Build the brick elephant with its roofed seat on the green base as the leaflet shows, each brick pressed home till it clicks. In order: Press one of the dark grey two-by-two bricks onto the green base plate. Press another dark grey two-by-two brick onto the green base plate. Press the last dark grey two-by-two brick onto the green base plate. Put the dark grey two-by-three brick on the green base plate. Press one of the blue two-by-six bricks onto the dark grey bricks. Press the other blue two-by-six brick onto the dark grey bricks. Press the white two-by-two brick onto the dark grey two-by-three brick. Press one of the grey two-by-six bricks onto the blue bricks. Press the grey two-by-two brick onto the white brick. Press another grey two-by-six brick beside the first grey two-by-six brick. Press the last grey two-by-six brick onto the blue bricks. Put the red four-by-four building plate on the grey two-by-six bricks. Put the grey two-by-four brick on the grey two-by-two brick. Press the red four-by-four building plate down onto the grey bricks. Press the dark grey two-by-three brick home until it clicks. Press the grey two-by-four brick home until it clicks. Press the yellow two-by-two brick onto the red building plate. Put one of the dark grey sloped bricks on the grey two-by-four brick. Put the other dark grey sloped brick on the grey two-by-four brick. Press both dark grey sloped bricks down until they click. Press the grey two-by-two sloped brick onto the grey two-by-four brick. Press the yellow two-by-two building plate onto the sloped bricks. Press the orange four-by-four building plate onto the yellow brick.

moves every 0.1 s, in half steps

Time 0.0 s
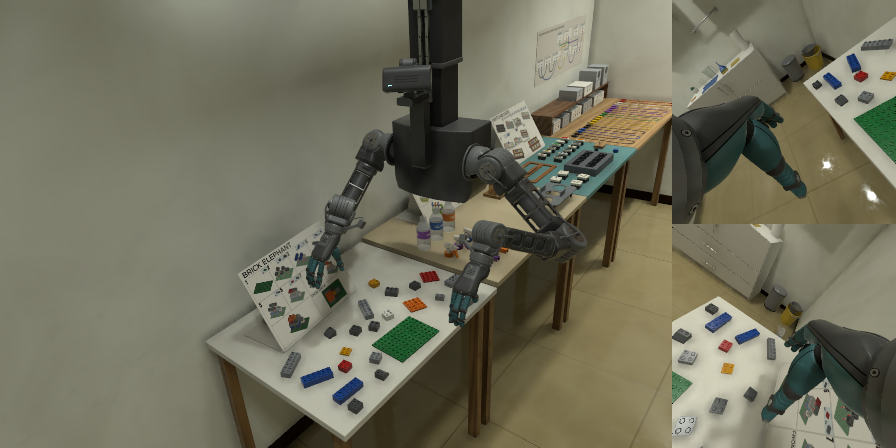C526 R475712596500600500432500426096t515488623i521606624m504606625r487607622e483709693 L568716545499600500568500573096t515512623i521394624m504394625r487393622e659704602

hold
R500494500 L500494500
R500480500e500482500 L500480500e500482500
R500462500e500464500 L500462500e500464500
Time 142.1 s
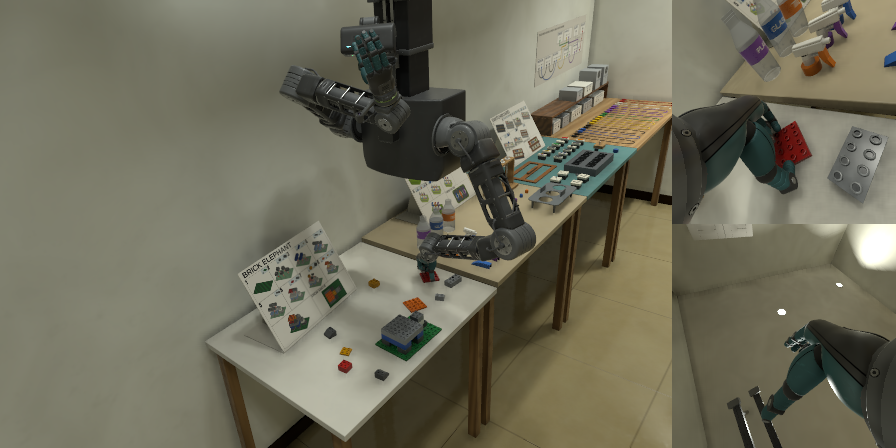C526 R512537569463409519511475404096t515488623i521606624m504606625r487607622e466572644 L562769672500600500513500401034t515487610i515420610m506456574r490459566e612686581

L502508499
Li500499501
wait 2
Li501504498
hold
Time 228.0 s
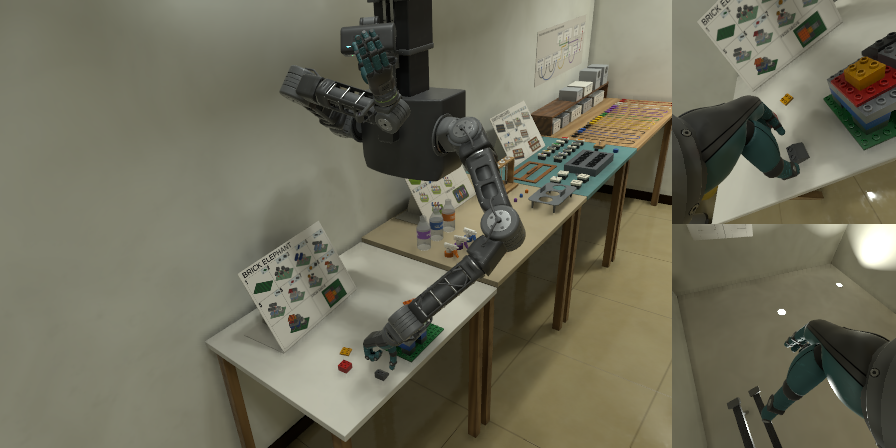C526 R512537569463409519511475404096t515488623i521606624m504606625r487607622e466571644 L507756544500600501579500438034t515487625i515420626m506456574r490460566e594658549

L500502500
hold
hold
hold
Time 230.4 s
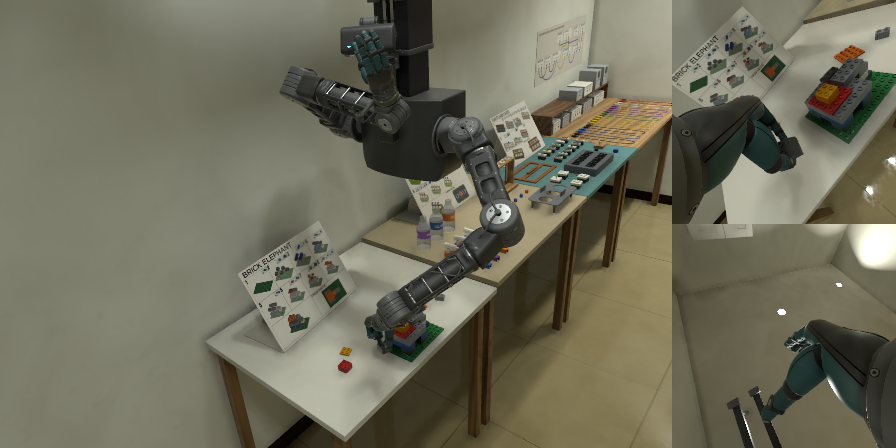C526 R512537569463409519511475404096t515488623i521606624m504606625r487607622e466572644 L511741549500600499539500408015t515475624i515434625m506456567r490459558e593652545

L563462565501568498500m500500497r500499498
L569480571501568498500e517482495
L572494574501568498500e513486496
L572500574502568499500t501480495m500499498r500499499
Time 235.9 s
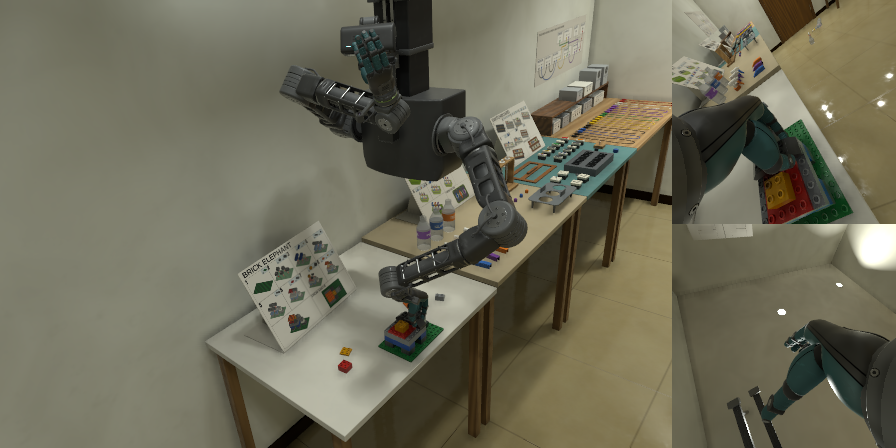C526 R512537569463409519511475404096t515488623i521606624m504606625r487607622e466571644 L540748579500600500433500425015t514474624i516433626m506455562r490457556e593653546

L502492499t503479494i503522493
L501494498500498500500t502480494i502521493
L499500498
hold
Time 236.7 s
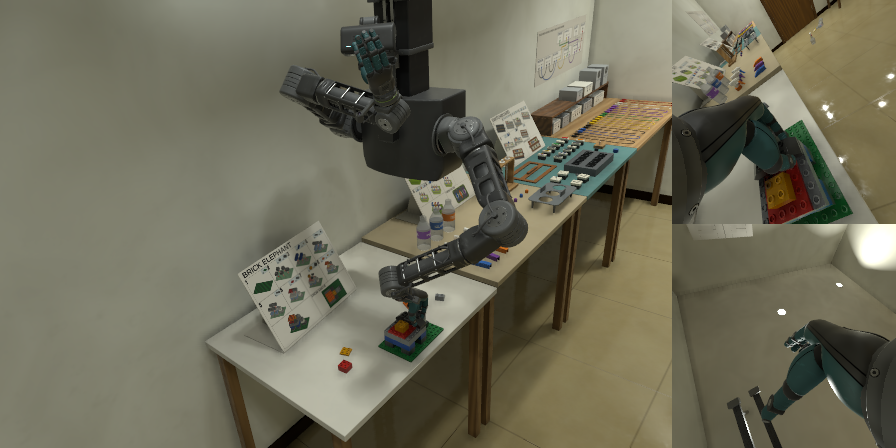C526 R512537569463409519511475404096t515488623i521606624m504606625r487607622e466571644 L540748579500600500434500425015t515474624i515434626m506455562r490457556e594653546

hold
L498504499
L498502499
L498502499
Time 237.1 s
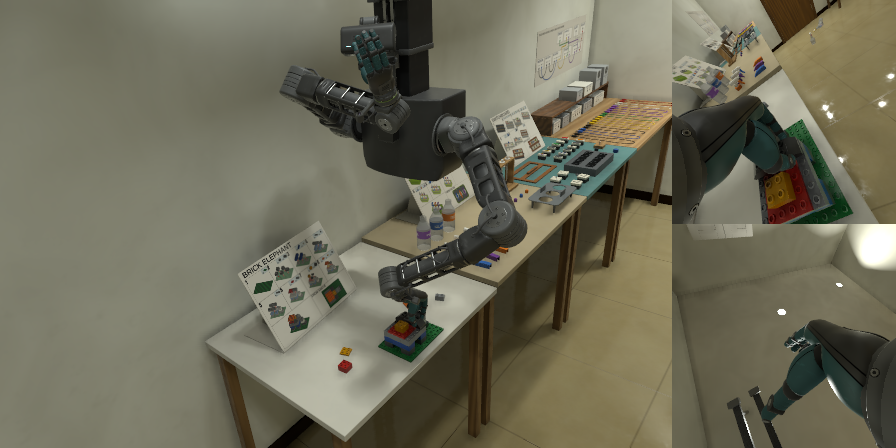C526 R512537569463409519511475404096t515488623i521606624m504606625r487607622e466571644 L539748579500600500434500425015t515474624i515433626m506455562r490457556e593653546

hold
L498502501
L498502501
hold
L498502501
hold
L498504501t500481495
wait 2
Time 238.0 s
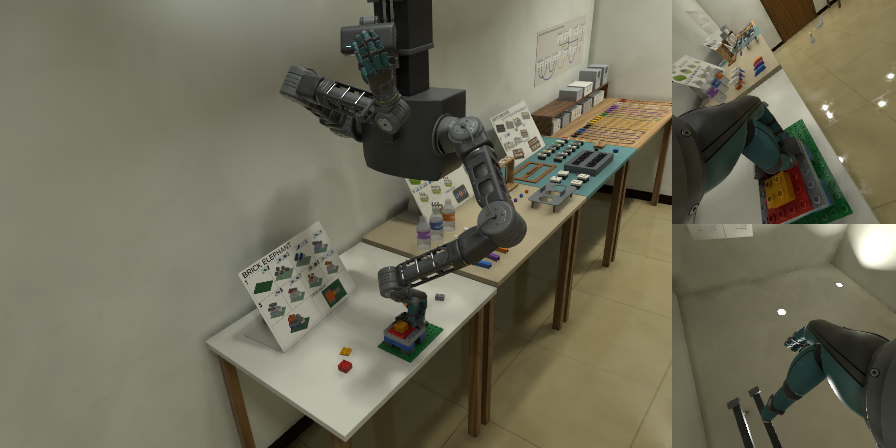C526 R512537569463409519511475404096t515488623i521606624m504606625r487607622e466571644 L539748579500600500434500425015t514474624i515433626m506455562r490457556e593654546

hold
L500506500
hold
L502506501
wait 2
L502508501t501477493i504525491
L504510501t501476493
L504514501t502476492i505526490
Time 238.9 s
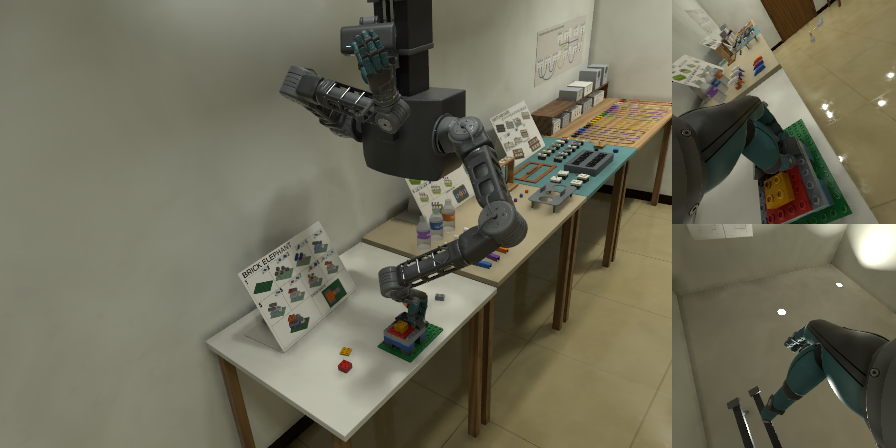C526 R512537569463409519511475404096t515488623i521606624m504606625r487607622e466571644 L539748579499600499434499425015t514474624i515433626m506455562r490457556e593653546

L504518501
L502520501
L504522501t503476493i503525491
hold
L506520500501500498500
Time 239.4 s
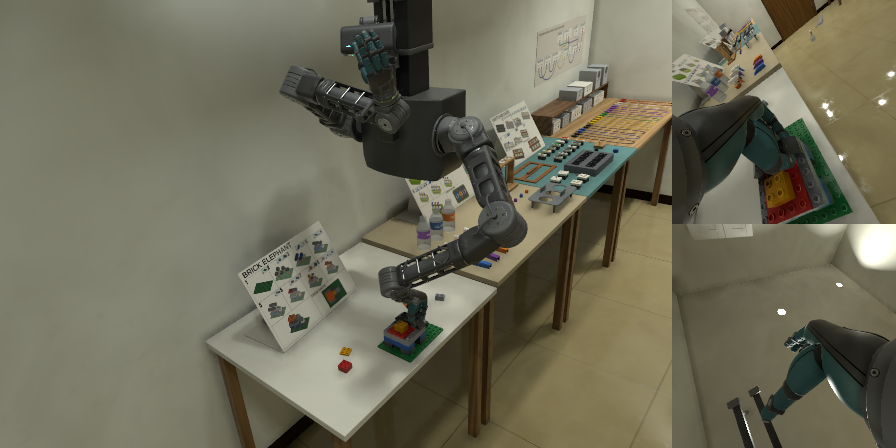C526 R512537569463409519511475404096t515488623i521606624m504606625r487607622e466571644 L539749579499600499434499425014t515473624i517433626m506455562r490457556e593654546

L506514500
L506508500
hold
hold
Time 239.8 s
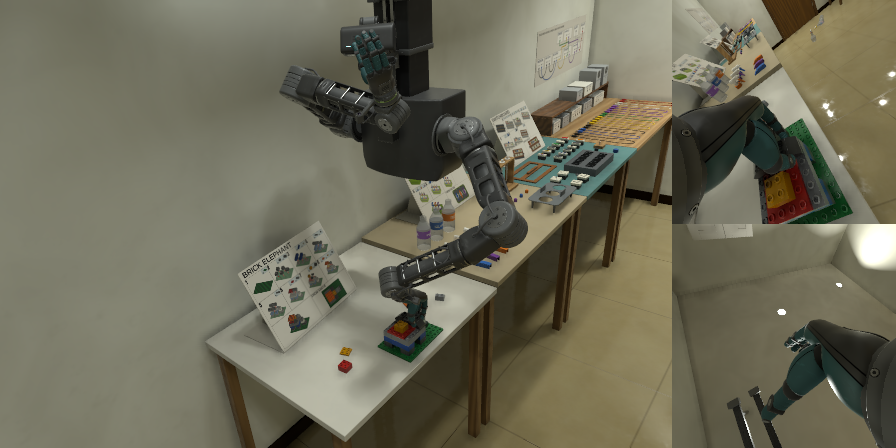C526 R512537569463409519511475404096t515488623i521606624m504606625r487607622e466571644 L539748579499600500435499424015t515474624i517433626m506455562r490457556e594654546

hold
L506506500t501487497i500513496
L506504500t500501500i500501500
L504500501t500502500i500498500
L504494501t500504500i501496500
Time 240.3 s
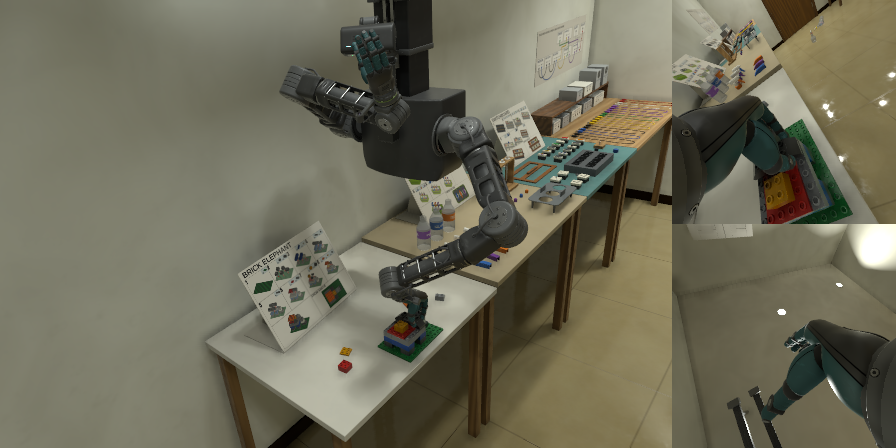C526 R512537569463409519511475404096t515488623i521606624m504606625r487607622e466571644 L539748579499600500435499424018t514476624i516432626m506455562r490457556e594654546

L502476499t501509500i501490500m500501503r500501502
L500462500500498500500t501509500i500491500m500502507r500501505
L498464499500486500500t501506500i499494500m500501509r500501505
L500476500500470500500t500501500m500501507r500501505e525482494
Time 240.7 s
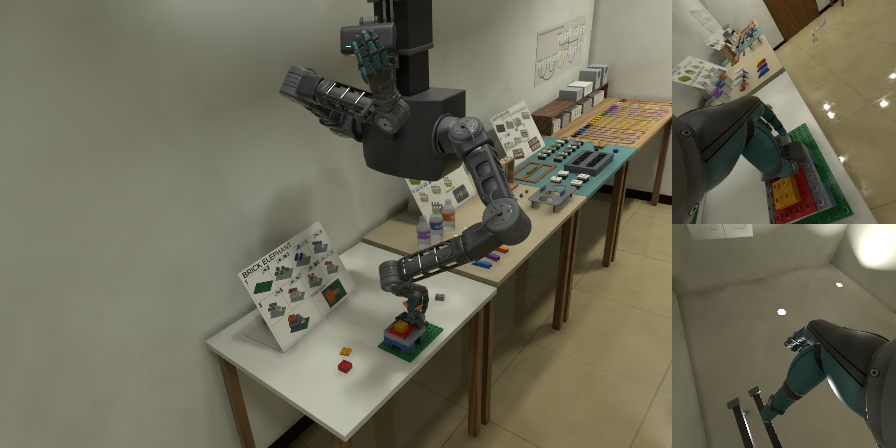C526 R512537569463409519511475404096t515488623i521606624m504606625r487607622e466571644 L540743579500600500437499422030t515485624i517423626m506457569r490458560e596651545

L498484501500454500500i499500500m500499505r500501505
L496488501500446500500r500501504
L493492504500440500500i499500500r500501503
L490494507500438500500m500500501
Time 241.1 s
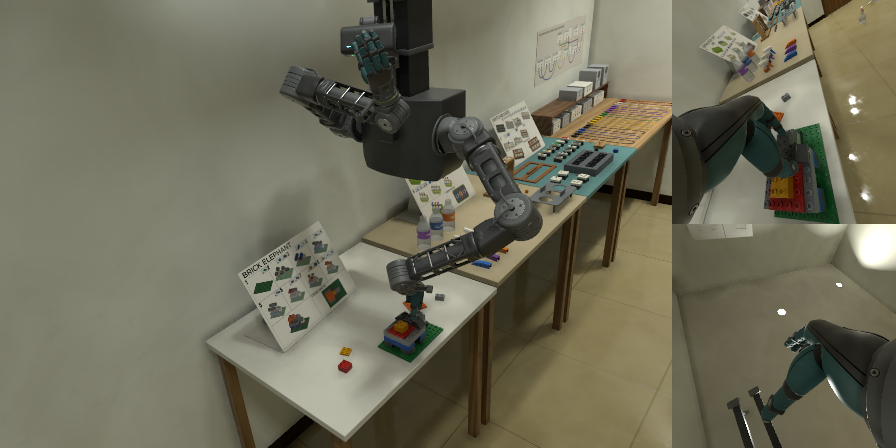C526 R512537569463409519511475404096t515488623i521606624m504606625r487607622e466571644 L539740580500600499468499405030t515484624i515422626m506456573r490459565e604649545

L490496507500436500500
L490496507501436502500
L490500509501434502500
L488500510500434500500e540484507
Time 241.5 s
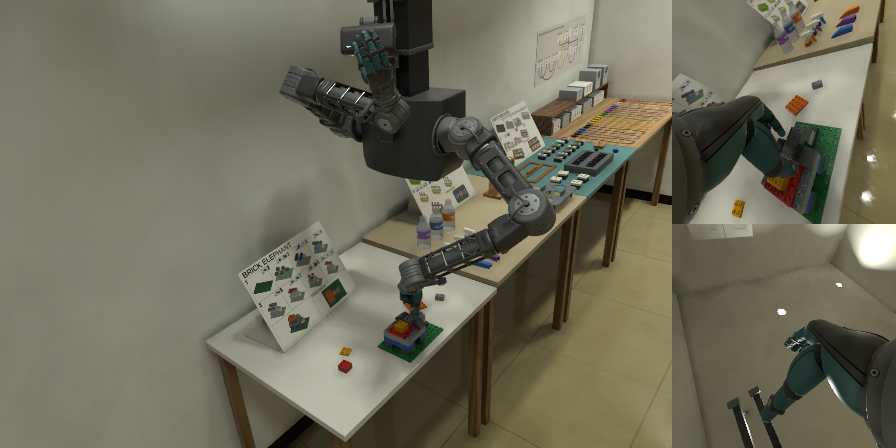C526 R512537569463409519511475404096t515488623i521606624m504606625r487607622e466571644 L537739581500600499513499401030t515484624i515422626m506456574r490460566e613647547

L488502508502436499500
L487500506501436502500
L490502507501440502500
L492504509500444500500
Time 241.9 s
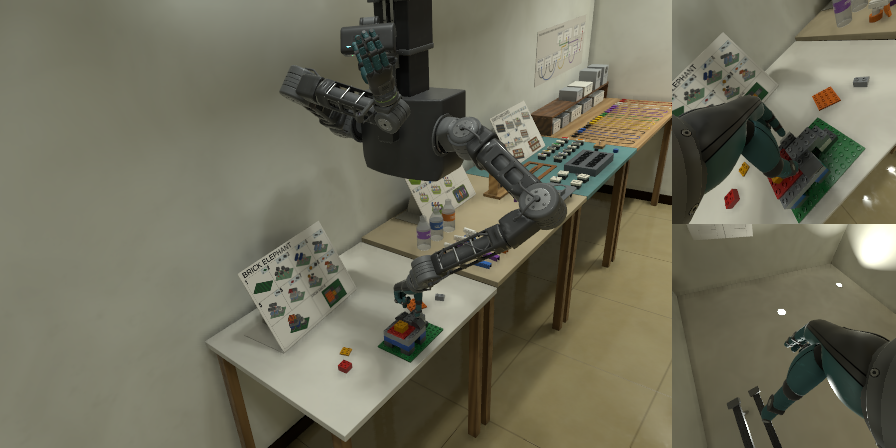C526 R512537569463409519511475404096t515488623i521606624m504606625r487607622e466571644 L534739583500600500554500416030t515484624i515422626m506456574r490460566e620645549

L493510506500452500500
L497514503500462500500
L501516502500476500500
L501518502
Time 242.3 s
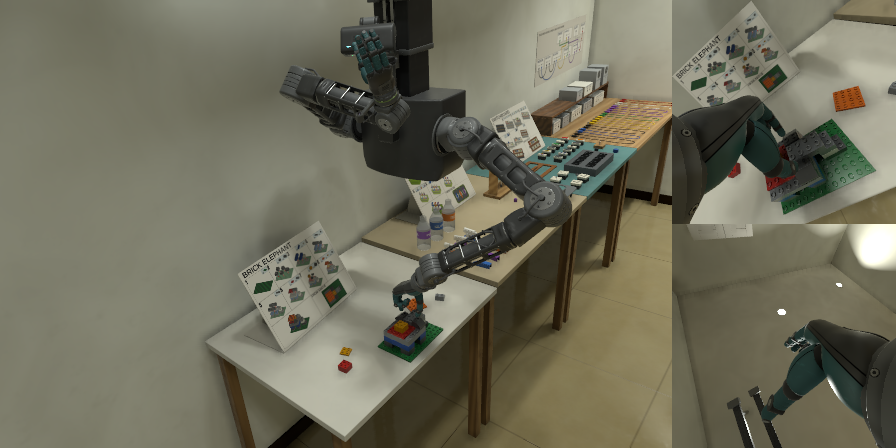C526 R512537569463409519511475404096t515488623i521606624m504606625r487607622e466571644 L533742584501600500575500434030t515484624i515422626m506456574r490460566e623645551

L500520500
L500522500
L500520500
L500518500
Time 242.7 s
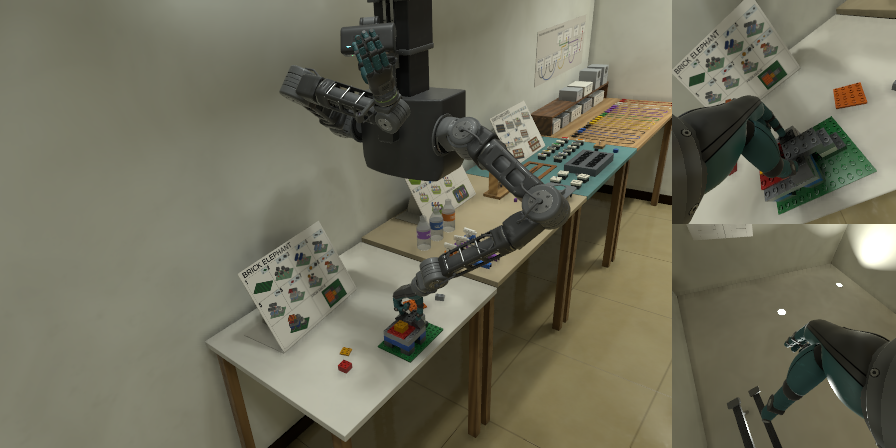C526 R512537569463409519511475404096t515488623i521606624m504606625r487607622e466571644 L533746584500600500575500434030t515484624i515422626m506456574r490460566e622647551

L501520498
L504524499
L504530501
L504534501i501502500
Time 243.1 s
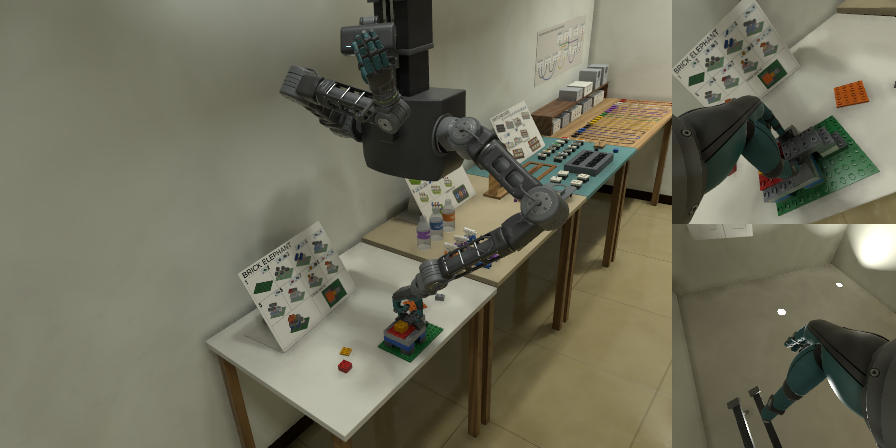C526 R512537569463409519511475404096t515488623i521606624m504606625r487607622e466571644 L532747584500600500575500434033t516486624i514420625m506456574r490460566e621647551

L506536500i501504500
L506538500t498496501
L509540502t497495501
L509542502t496495501i500507499
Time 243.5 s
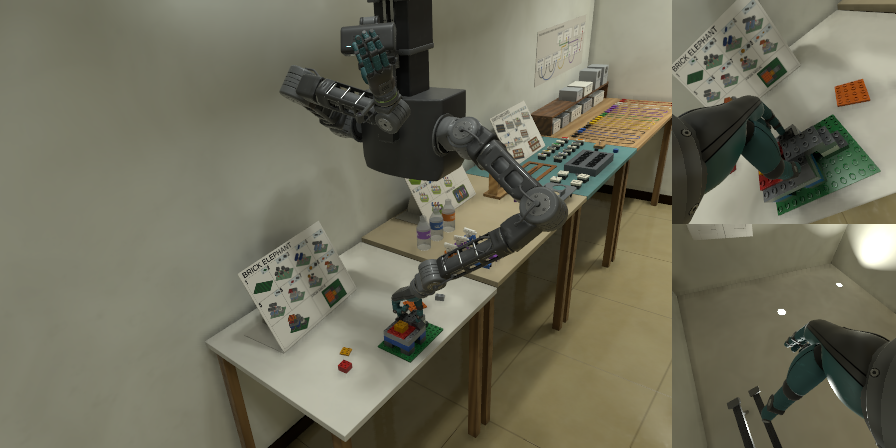C526 R512537569463409519511475404096t515488623i521606624m504606625r487607622e466571644 L532747584501600499576499435035t518487624i515418625m506456574r490460566e620648551

L499500502500500500500t495497502i500504500
L499496504t496495501
Li501507500
Lt499496500
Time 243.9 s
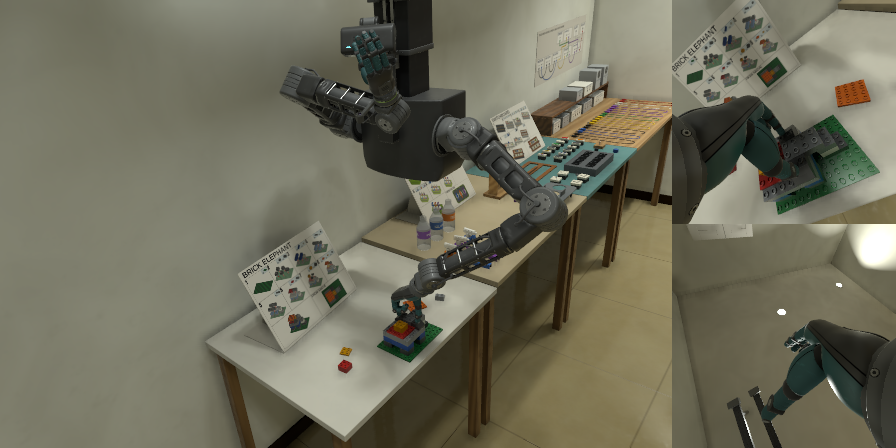C526 R512537569463409519511475404096t515488623i521606624m504606625r487607622e466572644 L532747584501600499576499435036t514489625i515420625m506456574r490460566e621648551

R500500500
L500502500t499495499i501503500
R500502500 L500494500
L502482499t500495499
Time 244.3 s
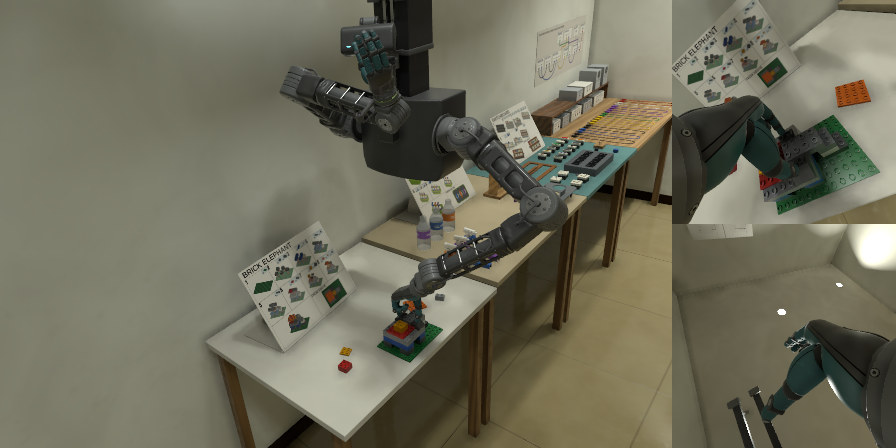C526 R512537569463409519511475404096t515488623i521606624m504606625r487607622e466572644 L532746584501600499576499435034t514487625i515421625m506456574r490460566e621648551

L504466501502502501500i500502500
L508458500t501500500i499498501
L506470498502502501500t501503500i499497500
Li500497500
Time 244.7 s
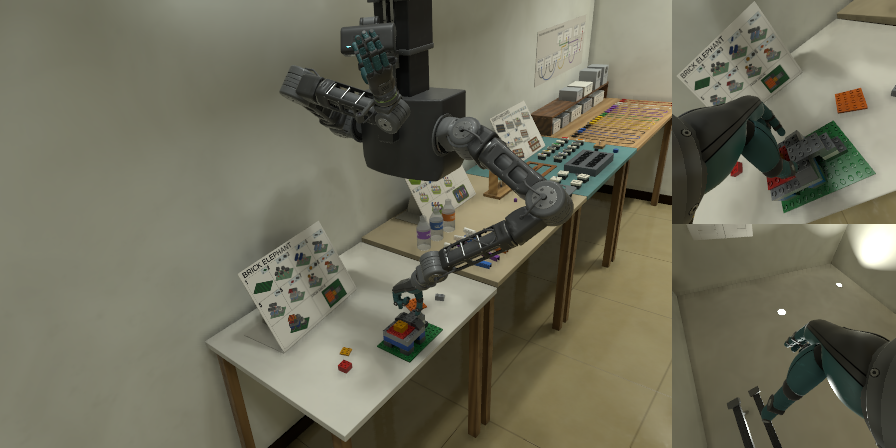C526 R512537569463409519511475404096t515488623i521606624m504606625r487607622e466572644 L533740584500600500575500434031t514485624i515421626m506456574r490460566e624644551

L500500500
Lt501501500i500499500
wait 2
Lt500498500i500501500
L501496502t500496500i500503500
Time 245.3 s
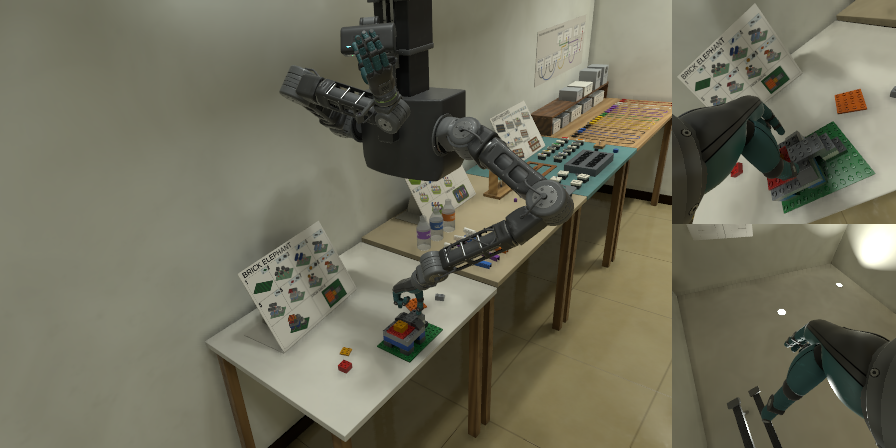C526 R512537569463409519511475404096t515488623i521606624m504606625r487607622e466572644 L533740584500600501575501434034t515487624i515419625m506456574r490460566e624644551

L502496501t501490499i501510499m500500498r500500498
L502508501t500497500i500504500m499500500r500501500
L502522499500502500500t500501500i500499500m500500501r500500501
L501526502
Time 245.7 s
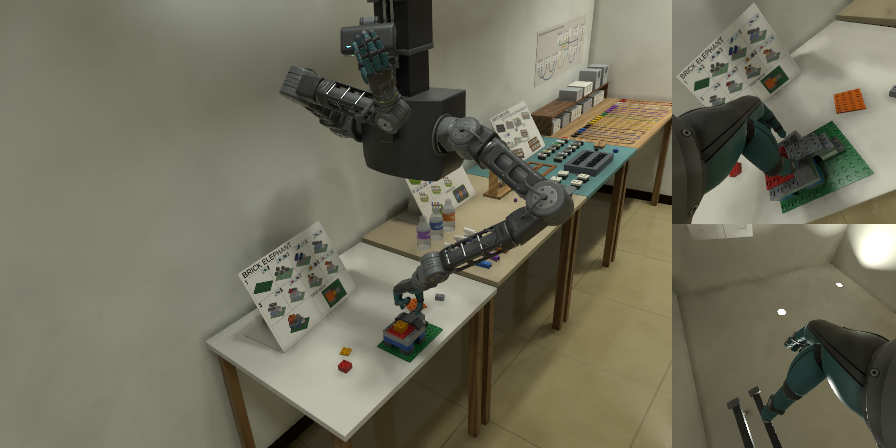C526 R512537569463409519511475404096t515488623i521606624m504606625r487607622e466572644 L534741584500600501575501434026t515481624i515424625m506456574r490460565e624644551

L500522500i500498500
L500522500
L500522500
L500520500
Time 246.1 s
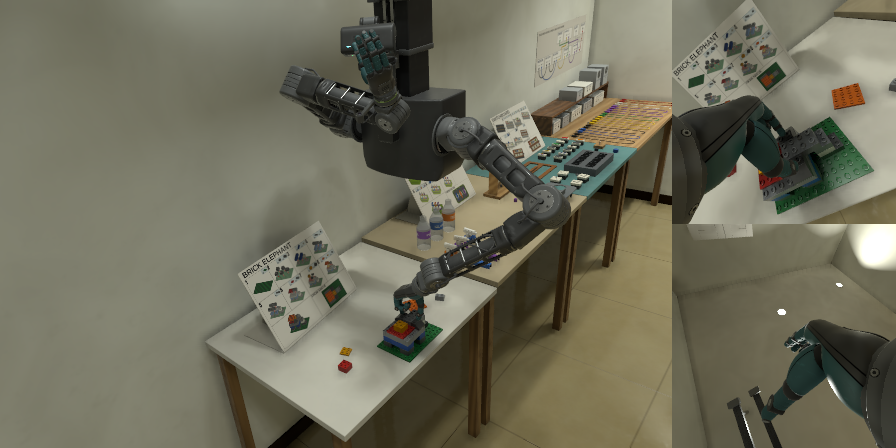C526 R512537569463409519511475404096t515488623i521606624m504606625r487607622e466572644 L534746584500600501575501433029t515484624i515422625m506456575r490460566e622647551

L500518500
L504522499
L502526499i499499501
L504534499
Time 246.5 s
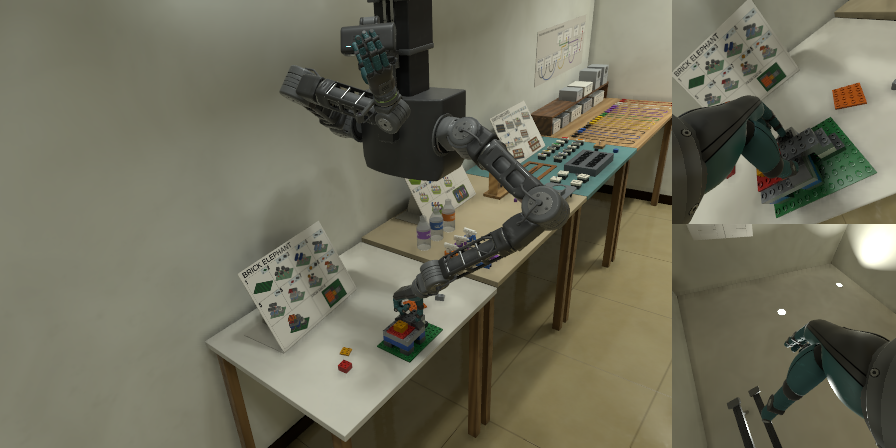C526 R512537569463409519511475404096t515488623i521606624m504606625r487607622e466571644 L533747585499600502574502433030t515485624i516424624m506456575r490460566e622648551

L506540498
L507544496i498496501
L507550496t500496501i498495502
L507552496i498494502
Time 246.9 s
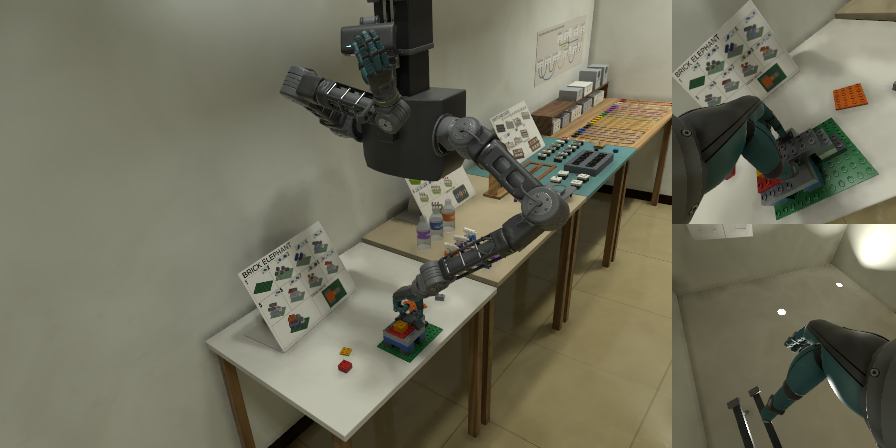C526 R512537569463409519511475404096t515488623i521606624m504606625r487607622e466571644 L532747585498600503574503433031t515487624i516426624m506456575r490460566e621648552

L497500503500500500500i497493502
R499500502 Li497491502
L493504506t499497500
Li501501500
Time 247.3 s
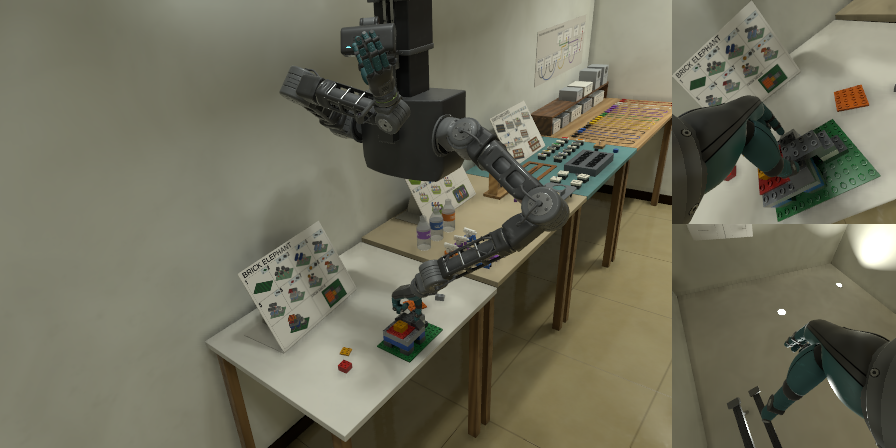C526 R512537569463409519511475404096t515488623i521606624m504606625r487607622e466572644 L532746585498600503574503433033t516485625i513418626m506456575r490460566e622648551

R500500500 Li502503499
L501506502i501504499
L501504502
L501502502
L502500501
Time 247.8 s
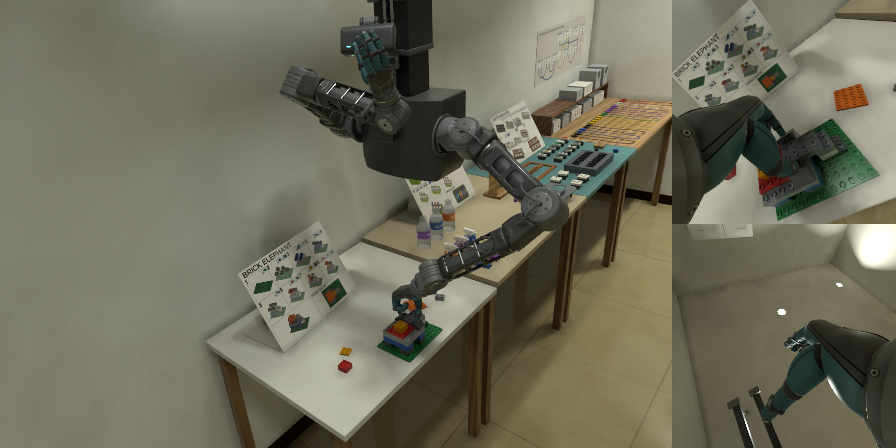C526 R512537569463409519511475404096t515488623i521606624m504606625r487607622e466572644 L532746585499600502574502433031t515485625i515422625m506456575r490460566e622648551

L501498502t499498499
L501492502
L500482500
L505470496498500501500t500501500
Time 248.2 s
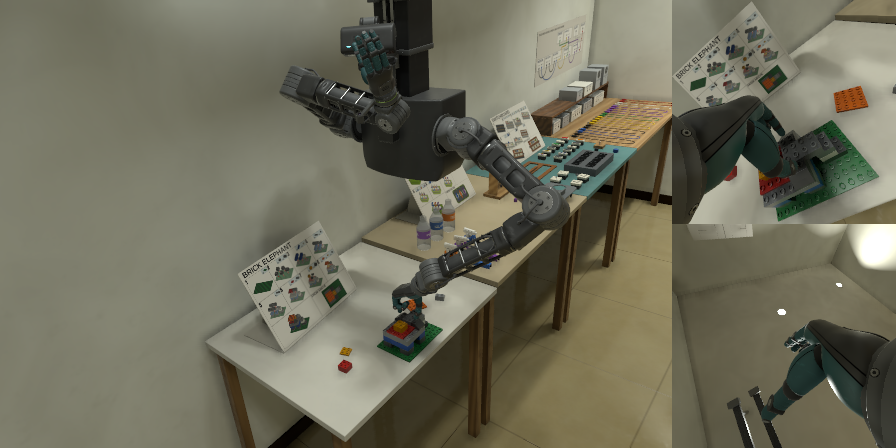C526 R512537569463409519511475404096t515488623i521606624m504606625r487607622e466572644 L532744585498600503574503433029t514483624i515422625m506456575r490460566e623647551

L508464493498498499500
L509474495497498497500
L503488497t500502500
L500498500t501501500
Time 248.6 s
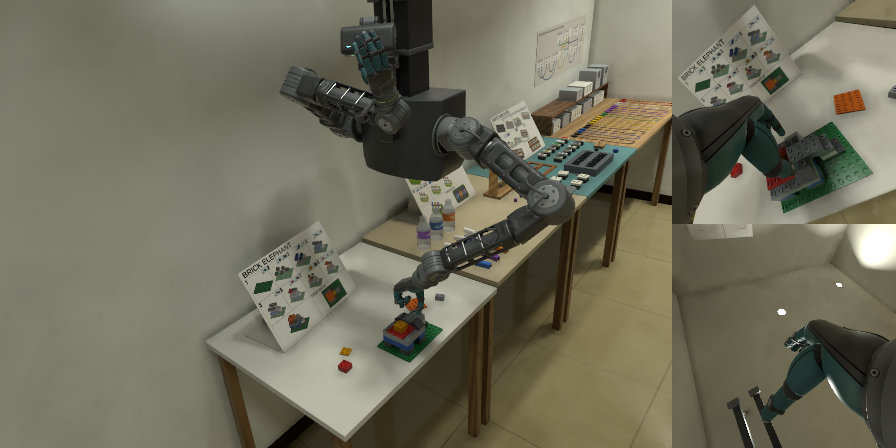C526 R512537569463409519511475404096t515488623i521606624m504606625r487607622e466572644 L534739584500600501575501434030t514484624i515422625m506456575r490460566e625644552

hold
hold
L512492519500496500500t500502500i500498500
L524486539500492500500
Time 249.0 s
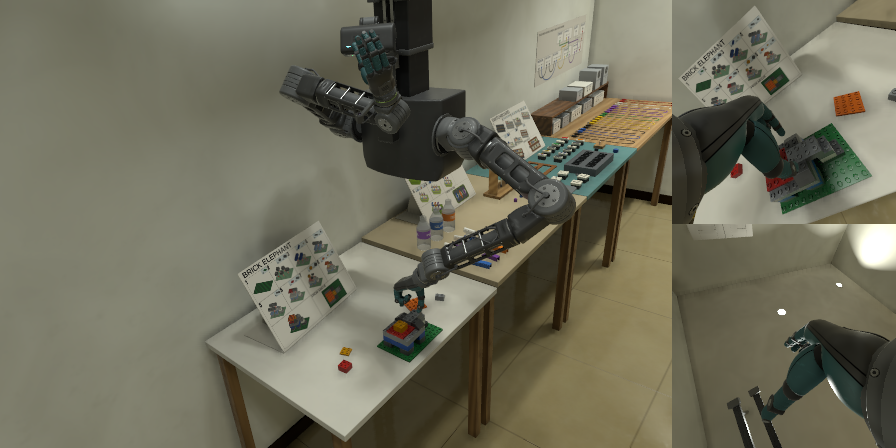C526 R512537569463409519511475404096t515488623i521606624m504606625r487607622e466572644 L535738587500600501576501435032t515485624i515421625m506456575r490460566e626643552

L542498565500486500500
L553518580500484500500
L559530591500482500500
L559532593500482500500
